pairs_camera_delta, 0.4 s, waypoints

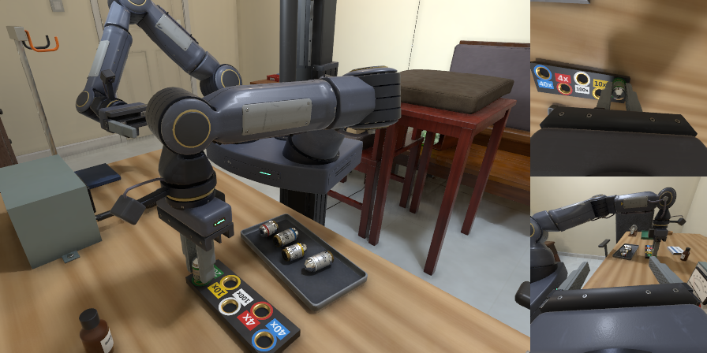R -244 -111 722, 83 30 -47, -55 32 -77, 110. L -96 134 481, 1 89 45, -73 -30 61, 22. Camera 370, -1 -89 -45

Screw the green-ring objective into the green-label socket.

R: position x=+0 y=+0 z=+0 | L: position x=+0 y=+0 z=+1 rotation rx=+0.1 ry=+0.2 rz=+0.1 grip=+15
